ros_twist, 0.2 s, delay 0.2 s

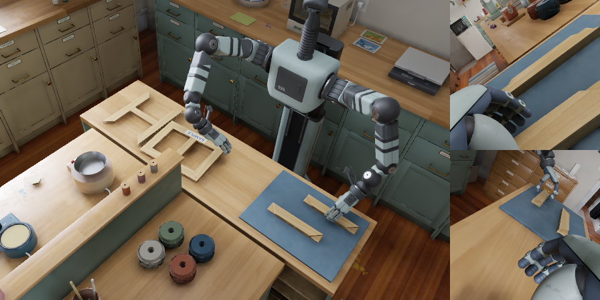R 464 -89 84, -32 9 -94, 3 100 8, 47, tips 12 9 104, 17 69 105, 4 70 105, -10 69 102. L 415 418 37, 9 -32 -94, -100 0 -10, 49, tips 13 -9 104, 18 -70 105, 4 -70 105, -10 -70 102. Base. Camera 1405 581 1303, -56 -39 -73, -62 78 6

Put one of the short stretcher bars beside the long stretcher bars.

right_twist: {linear: {x: -0.001, y: -0.002, z: 0.001}, angular: {x: 0.00, y: 0.00, z: 0.00}}
right_gripper: {position: 0.048}
right_thumb: {thumb_x: 0.000, thumb_y: 0.000, thumb_z: 0.000}
right_index: {index_x: 0.000, index_y: 0.000, index_z: 0.000}
right_middle: {middle_x: 0.000, middle_y: 0.000, middle_z: 0.000}
right_ring: {ring_x: 0.000, ring_y: 0.000, ring_z: 0.000}
left_twist: {linear: {x: 0.000, y: 0.001, z: -0.007}, angular: {x: 0.00, y: 0.00, z: 0.00}}
left_gripper: {position: 0.049}
left_thumb: {thumb_x: 0.000, thumb_y: 0.000, thumb_z: 0.000}
left_index: {index_x: 0.000, index_y: 0.000, index_z: 0.000}
left_middle: {middle_x: 0.000, middle_y: 0.000, middle_z: 0.000}
left_ring: {ring_x: 0.000, ring_y: 0.000, ring_z: 0.000}
cmd_vel: {linear: {x: 0.000, y: 0.000}, angular: {z: 0.00}}
